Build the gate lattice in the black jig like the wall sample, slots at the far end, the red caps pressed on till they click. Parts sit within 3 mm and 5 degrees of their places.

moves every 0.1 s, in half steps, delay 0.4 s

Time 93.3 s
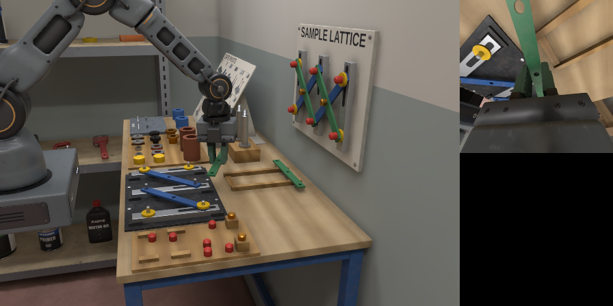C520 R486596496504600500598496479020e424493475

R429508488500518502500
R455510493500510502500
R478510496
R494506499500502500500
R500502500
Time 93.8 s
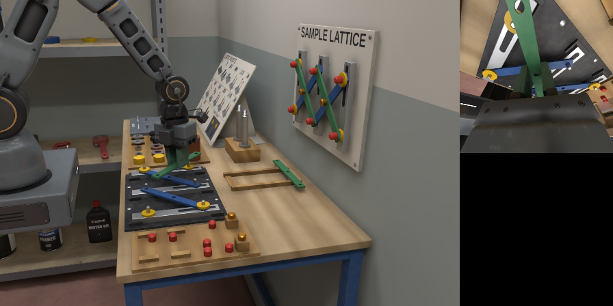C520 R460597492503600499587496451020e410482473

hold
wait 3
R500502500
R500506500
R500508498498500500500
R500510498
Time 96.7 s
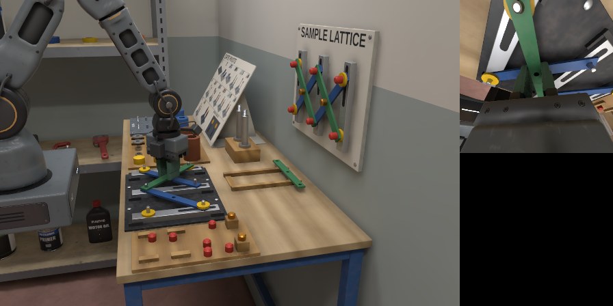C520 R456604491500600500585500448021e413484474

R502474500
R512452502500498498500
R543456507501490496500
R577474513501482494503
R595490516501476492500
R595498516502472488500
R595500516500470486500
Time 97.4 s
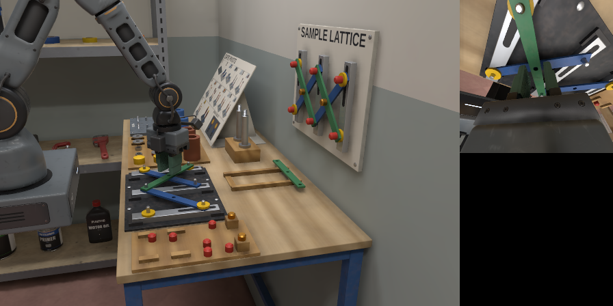C520 R457599491501600500585500448027e409482472

R593500515500470486500
R591500515500468486500
R591500515498468486500
R590502517496470485500
R590502517496470485500
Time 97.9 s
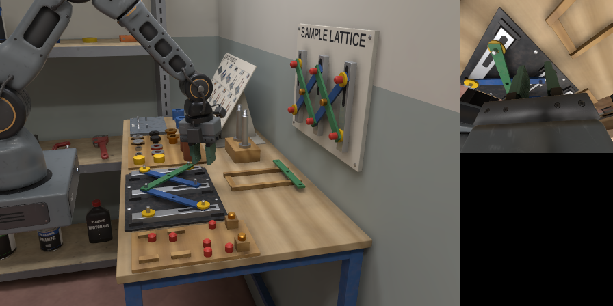C520 R482595495509600502595492469030e419488474

R593500515496470485500
R595502516496470485500
R592508517498474488500
R587512516498480489500
R565514511497486491500
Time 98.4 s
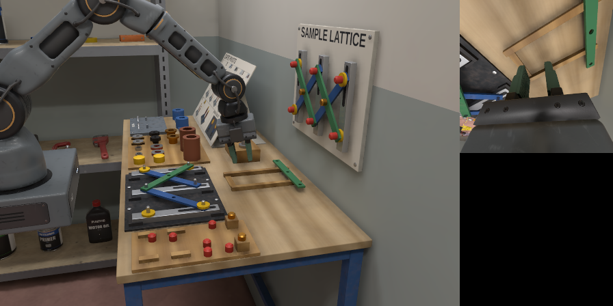C520 R507595500521598505598480499030e430499476

R541516507499492494500
R522512504
R508508501
hold
hold
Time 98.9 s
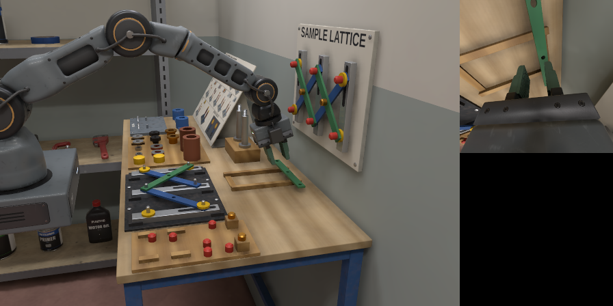C520 R530597504529596507593470521030e442515478

hold
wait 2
R506520501
R512538504498498500500
R512538504
R510526502
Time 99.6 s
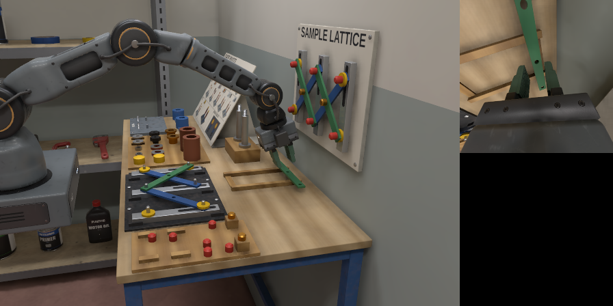C520 R533599504530595508593469522030e443519479

R506516501
R504510501
hold
hold
R500500500500500500470
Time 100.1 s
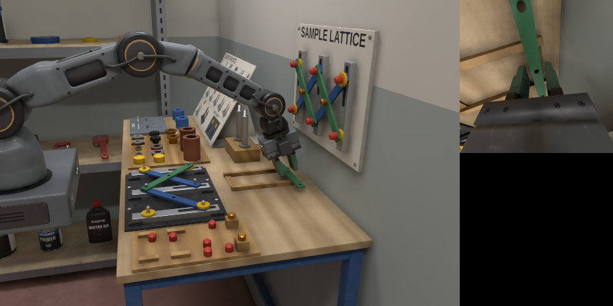C520 R535606505530595507592469523030e446526479

hold
hold
hold
hold
hold
hold
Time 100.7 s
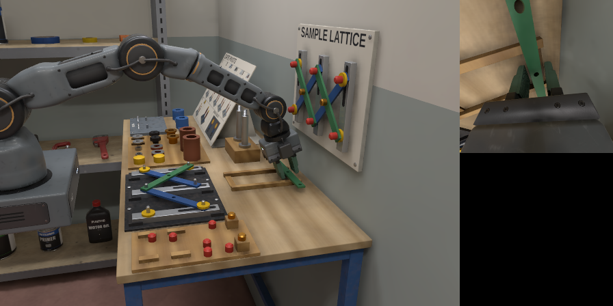C520 R536607505530595507592469523027e446527480

hold
R485476495
R467452491
R449438479500502500500
R430444468500506502500
R418462454500514502500
R412484445500522502500
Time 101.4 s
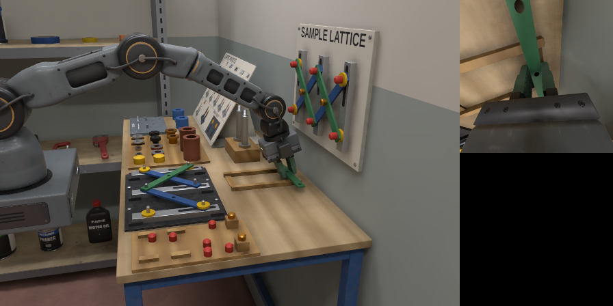C520 R535606504530595507592469523020e445524479

R410498443501530504500
R412500443501534504500
R414500445500534502500
R417500448498536502500
R419500448498536502500
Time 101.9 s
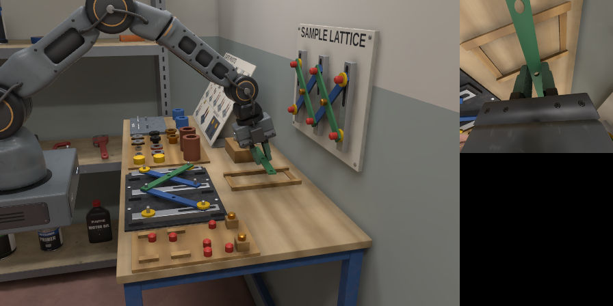C520 R515594495530595504594469513020e432500474

R419500450500536502500
R413500449500536500500
R411500447498536500500
R413504447498532500500
R421510450498526498500
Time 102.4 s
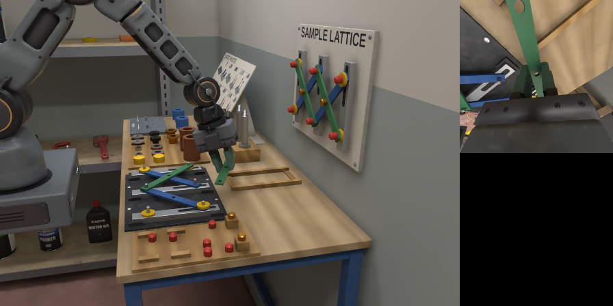C520 R491595480529596494594471481020e419487469

R444516460498518498500
R466518474500510500500
R484514485
R497508495500502500500
hold
